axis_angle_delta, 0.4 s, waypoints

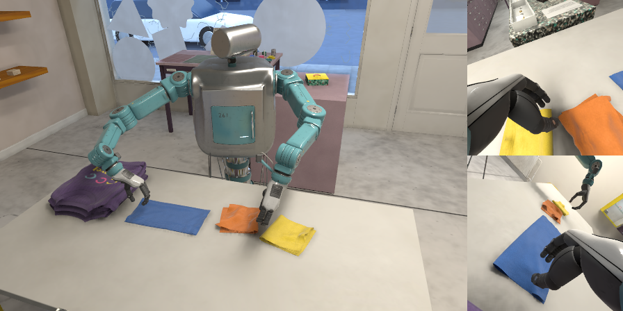R 540 -343 862, 0 2 -100, 22 98 2, 37, tips 15 21 124, 21 73 125, 4 73 126. L 662 128 900, -31 -32 -90, -95 10 29, 34, tips 15 -22 124, 21 -71 125, 4 -71 125. Base. Camera 1563 130 1618, -87 -8 -48, -7 100 -4

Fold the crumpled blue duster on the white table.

right position: -2.1 -5.2 0.0; rotation: -0.04 0.10 -0.99 0.3; gripper: 3.7; thumb: 0.0 0.0 0.0; index: 0.0 -0.1 0.0; middle: 0.0 -0.1 0.0
left position: 0.0 0.0 0.0; rotation: -0.21 -0.97 0.12 0.8; gripper: 3.4; thumb: 0.0 0.0 0.0; index: 0.0 0.0 0.0; middle: 0.0 0.0 0.0
base: -0.2 1.7 3.3
